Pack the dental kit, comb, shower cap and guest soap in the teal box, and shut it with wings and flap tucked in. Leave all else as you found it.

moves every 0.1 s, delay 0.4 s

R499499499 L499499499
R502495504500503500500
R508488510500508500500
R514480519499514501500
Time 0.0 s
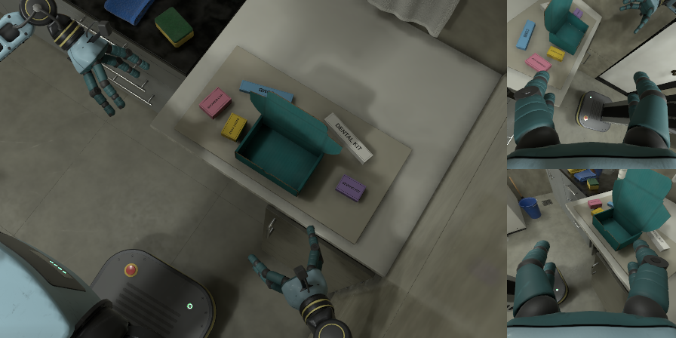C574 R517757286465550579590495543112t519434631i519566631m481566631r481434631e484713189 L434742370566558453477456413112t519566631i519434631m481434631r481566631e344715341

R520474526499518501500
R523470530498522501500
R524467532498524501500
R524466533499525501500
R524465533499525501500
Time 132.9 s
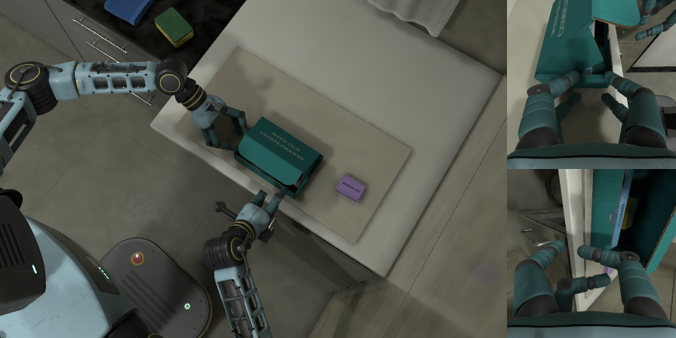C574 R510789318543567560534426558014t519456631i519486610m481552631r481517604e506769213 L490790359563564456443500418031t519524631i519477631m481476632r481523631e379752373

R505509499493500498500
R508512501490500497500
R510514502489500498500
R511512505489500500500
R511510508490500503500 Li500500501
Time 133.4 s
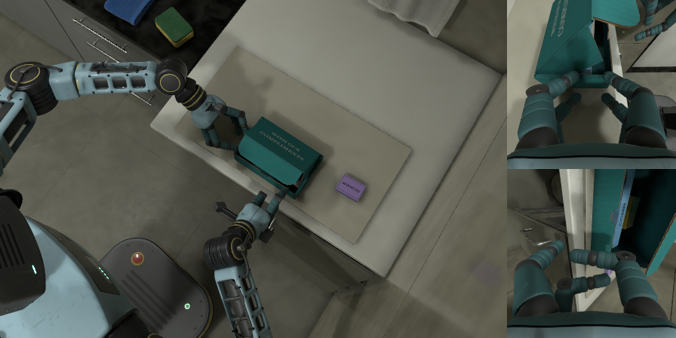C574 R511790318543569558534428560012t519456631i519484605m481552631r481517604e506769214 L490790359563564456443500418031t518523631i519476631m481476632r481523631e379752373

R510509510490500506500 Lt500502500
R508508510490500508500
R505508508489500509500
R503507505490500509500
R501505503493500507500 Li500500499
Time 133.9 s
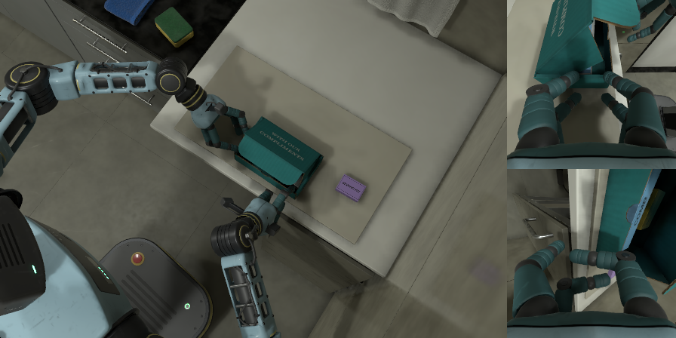C574 R515795320543577548534437570012t519456631i519484604m481552631r481517604e506770221 L490790359563564456443500418031t518524631i519476631m481476632r481523631e379752373

hold
R500501500 Lt500500501
hold
hold
L500502499t499501500
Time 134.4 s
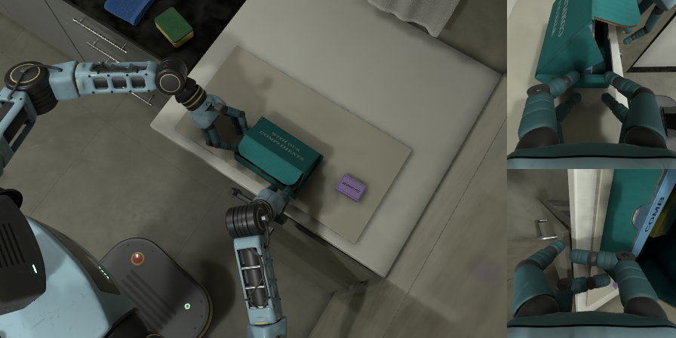C574 R517798322534586538540450577012t519456631i519484604m481552631r481517604e507771228 L490790359563564456443500418032t519524631i519476631m481476632r481523631e379752373

hold
R501501500
R502502501 Li500500501
R502504501
R501504501
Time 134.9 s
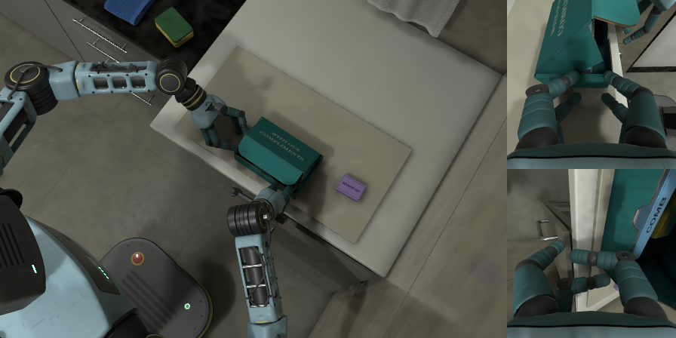C574 R517798322534586538540450577012t519456631i519484604m481552631r481517604e507771228 L490790359563564456443500418031t519524631i519476631m481476632r481523631e379752373

R501504500 Lt499500500
R500503500
R500503500
hold
R499502500
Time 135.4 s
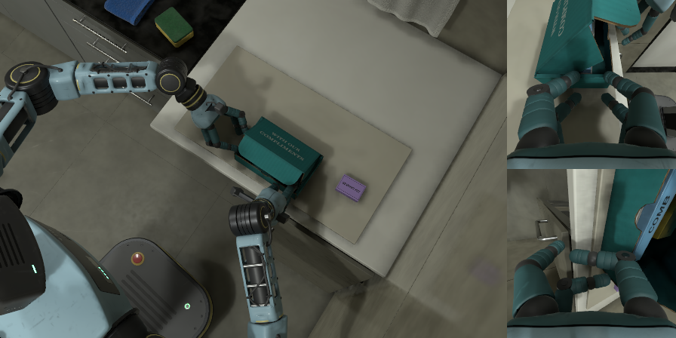C574 R517800323534586538540450577012t519456631i519484604m481552631r481517604e507771228 L490790359563564456443500418031t518524631i519477631m481476632r481523631e379752373

R499502499
Lt501500500
hold
Rm500498501
Rm500497501
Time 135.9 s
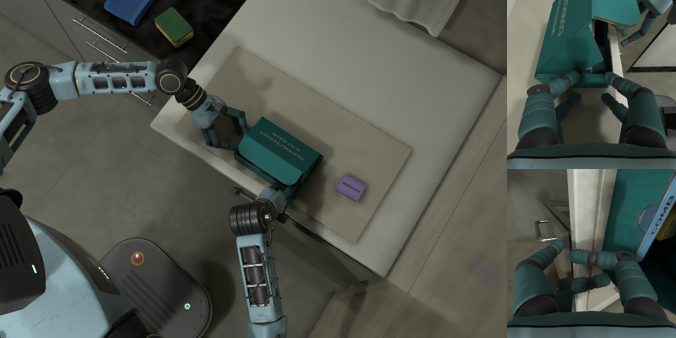C574 R517801323534586538540450577012t519456631i519484604m481552631r481517604e507771228 L490790359563564456443500418031t518524631i519477631m481476632r481523631e379752373

Rm500496501 Li500499500
Rm500495501
Rm500494501
Rm500493501 L500502498
Rm500493501
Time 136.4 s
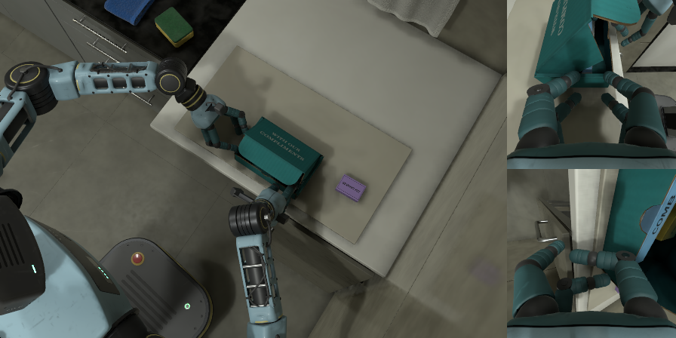C574 R517801323534586539540450576012t519456631i519484604m481553631r481517604e507771228 L490790359563564456443500418031t519524631i519477631m481476632r481523631e379752373

R499501501m500493501
R498501501
R497501502m500494500
R496501502
R496502502m500495500
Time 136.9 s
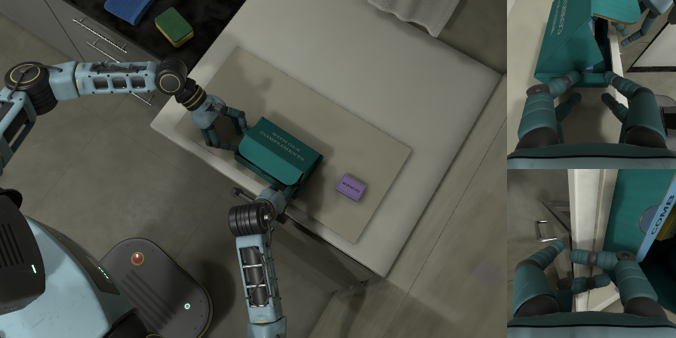C574 R517801323534586539540450576012t519456631i519484604m481551631r481517604e507771228 L489790359563564456443500418031t519523631i519476631m481476632r481523631e379752373

R496502502m500497500
Rm500498501 Lt499500501
Rm500499501
Rm500498502
hold
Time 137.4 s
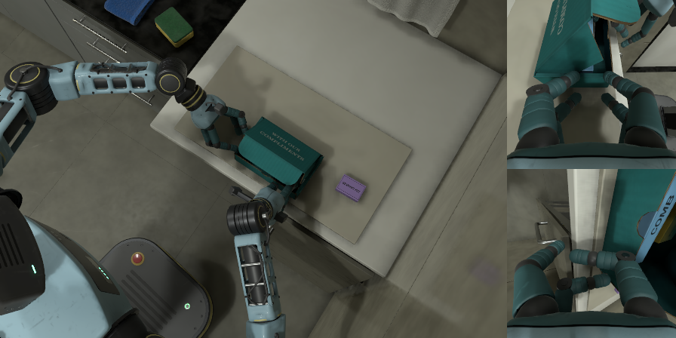C574 R516801324534586539540449576012t519456631i519484604m481551631r481517604e506772229 L489790359563564456443500418031t519523631i519476631m481476632r481523631e379752373

Rm500496502
Rm500495501 Lt500501500
Rm500494501
R501501499m500493500 Lt500502500
R501500499m500493499
R501497498m500494499 Li500500501
R501494497500500500500
R501491495501500499500m500496500
R500488493504500496500m500500501
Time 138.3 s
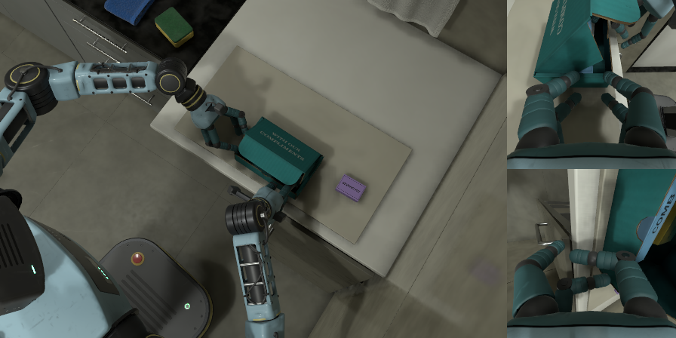C574 R516801324534586539540449576012t519456631i519484604m481552631r481517604e506772229 L489790359563564456443500418031t519523631i519476631m481476632r481523631e379752373

R498487491509500492500m500503500
R493486488512500489500m500504500
R487485486513501490500m500503500
R482485487512503492500
R479486492511505497500
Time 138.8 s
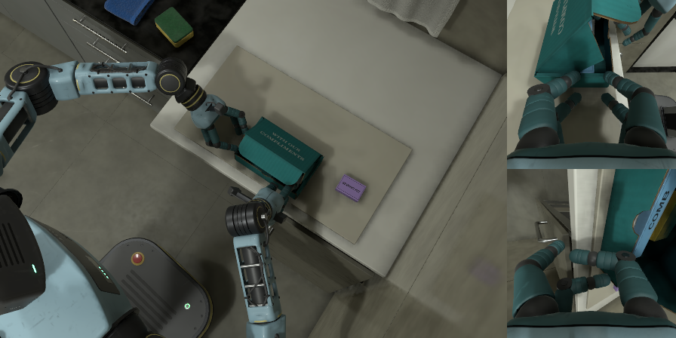C574 R516798322536584541539447575012t519456631i519484604m481548631r481517604e507771226 L490790359564564456443500418031t519524631i519477631m481476632r481523631e379752373

R481488496509507501500e496505499 Li500499500
hold
hold
Li500499500
hold
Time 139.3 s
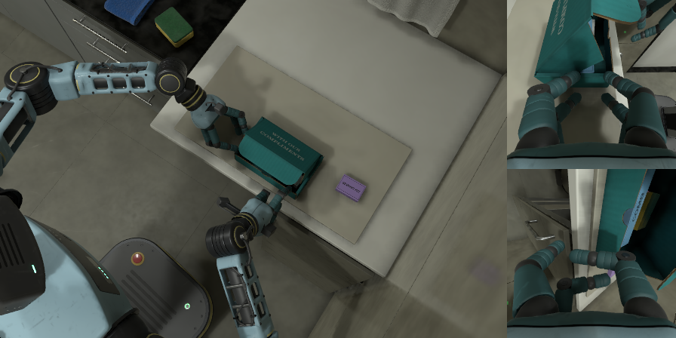C574 R511792318546572552535432564012t519456631i519484604m481551631r481517604e505772219 L490790359564564456443500418031t519524631i519477631m481476632r481523631e379752373

hold
Rt500513500i500506508m500487500r500493509 Lt499500501
Rt500523500i500512512m500480501r500488512
Ri500513511m500481500r500487511 L500502499
Ri500514511m500484500r500486511
Ri500515510m500486500r500485510
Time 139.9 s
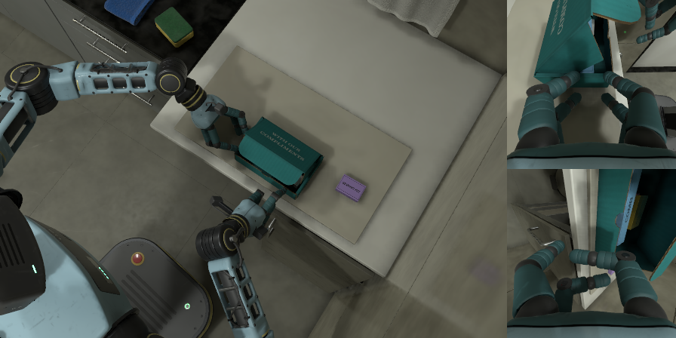C574 R509791318547571552539430560011t519456631i519484605m481551631r481517604e505772219 L490790359563564456443500418031t519524631i519477631m481476632r481523631e379752373

Ri500516508r500484508 Lt500501500
Ri500515507r500485507 L500502499
Ri500511505m500497499r500489505
Ri500508504r500492504
Ri500506504r500494504 Li500501500
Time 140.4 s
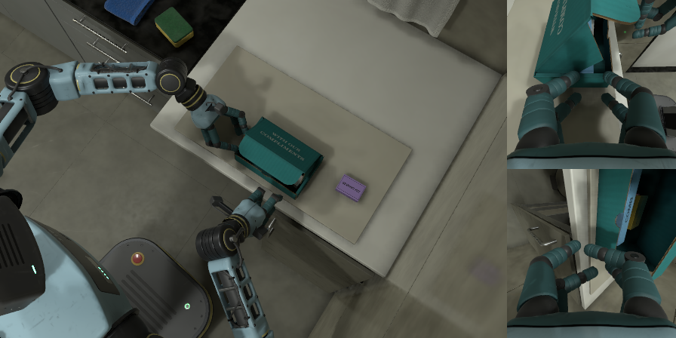C574 R509791318547571552539430560011t519478631i519505623m481524632r481495623e505772219 L489790359563564456443500418031t518523631i519476631m481476632r481523631e379752373

Ri500506504r500495504
Rr500496503
Ri500502501
Lt499501500
R499498500i500499500r500501500
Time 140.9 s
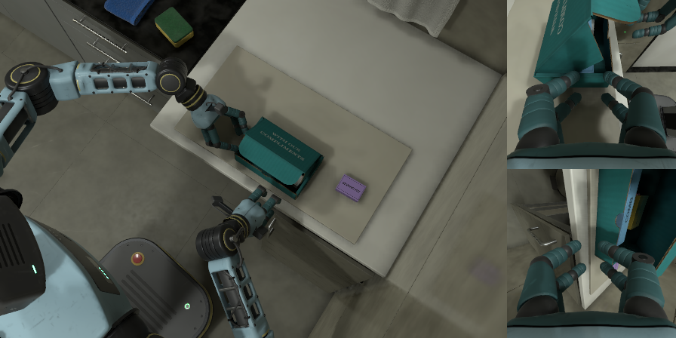C574 R509791318547571552539430560024t519478631i519518629m481521631r481482629e505772219 L490790359563564456443500418031t519523631i519476631m481476632r481523631e379752373

R498489503501499500500t500504499i500493498m500494499r500507498
R496477506502497501500t500501500i500499500m500500501r500501500
R495465510503496502500t500505499i500492498m500492498r500508498
R494458515504496503500t500500501i500502501m500501501r500498501
R493455523 Li500500501
R492456530502499503500
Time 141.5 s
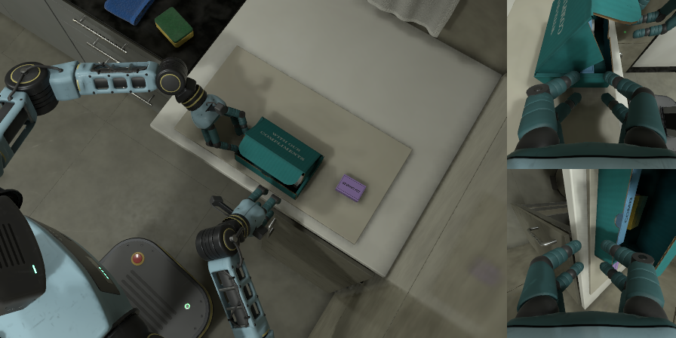C574 R508789319546571553538430560022t519480631i519518630m481518630r481482630e505772220 L490790359563564456443500418031t518524631i519477631m481476632r481523631e379752373

R492459536501500503500m500502500
R493465539501501503500
R496476537500501502500 Li500499500
R499489532499500502500
R502502522 Lt500499500
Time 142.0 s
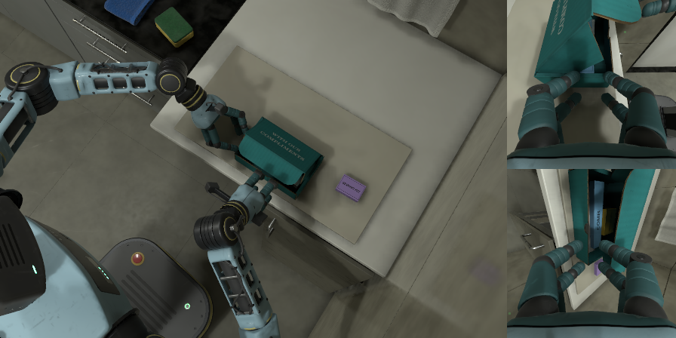C574 R506772329541571557539430559022t519481631i519519631m481519631r481481631e507771236 L490790359563564456443500418031t518524631i519477631m481476632r481523631e379752373

R502511514
R503516508
R503519506
R504518505
R504518505
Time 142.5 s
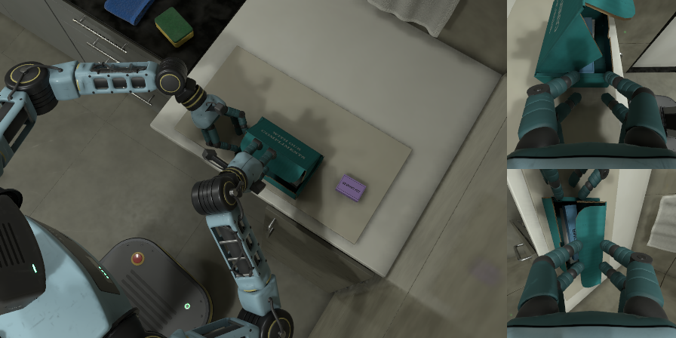C574 R505768340540573556541431560023t519481631i519519631m481519631r481481631e506769249 L490790359563564456443500418031t519524631i519477631m481476632r481523631e379752373

R504518505
R502516503t500500499i500502501 L500502500
Ri500503501
R499507501i500504502 L498503499i500504499
Ri500506502
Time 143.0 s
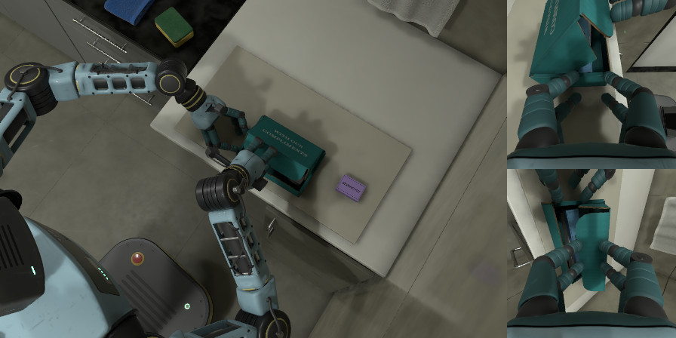C574 R507773342540572557541431559022t519480632i519518630m481519631r481481631e505771248 L490790358563564456443500418033t518523631i519474631m481476632r481523631e379752373

Ri500507503 Li500505499
Ri500507502 L499502500
Rt500500501i500502501 Li500501500
Ri500499500 L499500498
Ri500498499 Li500499500
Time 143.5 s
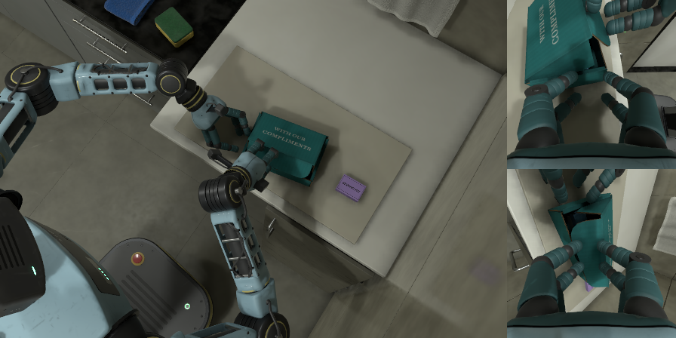C574 R507777343540572556541431559023t519480631i519519631m481519631r481481631e504772247 L490791359563564456443500418031t518523631i519476631m481476632r481523631e379752373

R500499498 L500502499
hold
hold
L500501499i500498501
L500502499
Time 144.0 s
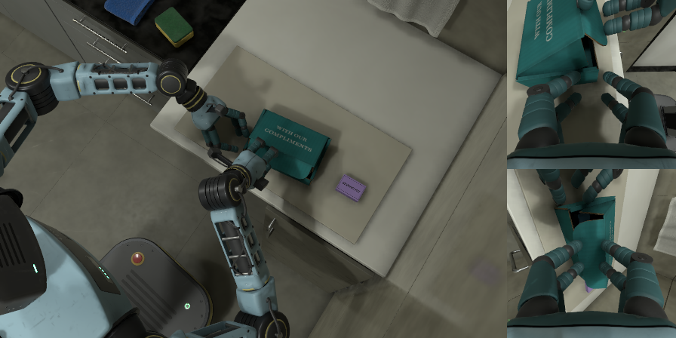C574 R507777343540572556541431560024t519480631i519520631m481519631r481481631e504772247 L490791358563564456443500418029t518523631i519477631m481476632r481523631e379753373

hold
Rt500501499
Li500497501
R500499499500498500500 L500499499
R502499498500494500500 L500495500500499501500
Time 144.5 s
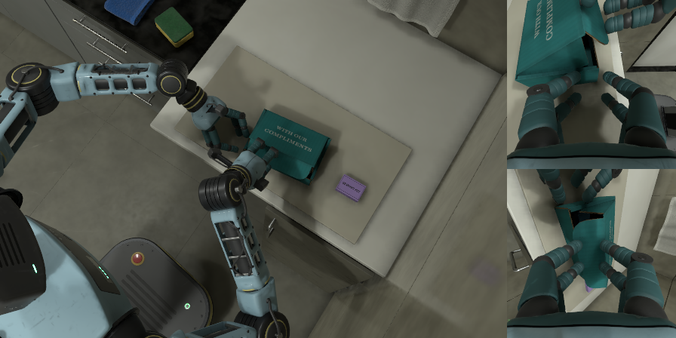C574 R507777343540572556541431560023t519480631i519519631m481519631r481481631e504772247 L490792359563564456443500418029t518523631i519478631m481476632r481523631e379753373

R503499498500490500500t500499500e508494487 L502492501500496501500
R504498498501487500500 L507491503500492501500i500497501
R505498499501488500500 L510493503500489500500i500499501
R506498502 L512496503500488500500i500501500
R506498503500495500500 L511499502500490500500
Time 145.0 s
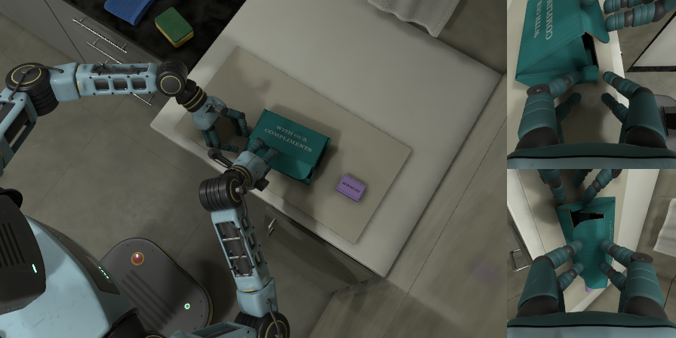C574 R507777342538573557539431561022t519481631i519519631m481519631r481481631e505772245 L490791359563564456443500418030t518523631i519477631m481476632r481523631e379752373

R504499502500498500500 L509503501500493500500i500501499
L505504499
hold
L501503498
hold
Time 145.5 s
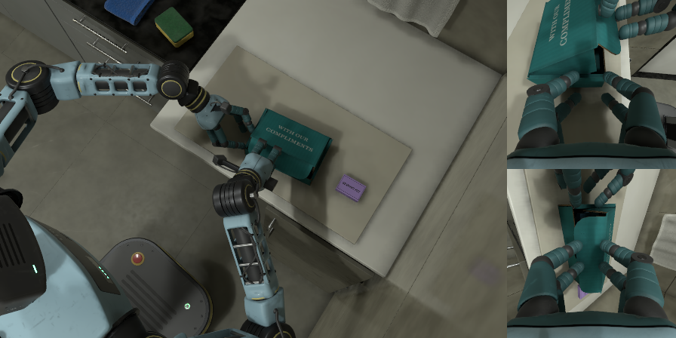C574 R509776343530572562532431565023t519480631i519519631m481519631r481481631e508770242 L494790360568564465455500411031t518523631i519476632m481476632r481523631e380751373

Li500499501
hold
Li500498501
hold
Li500497502
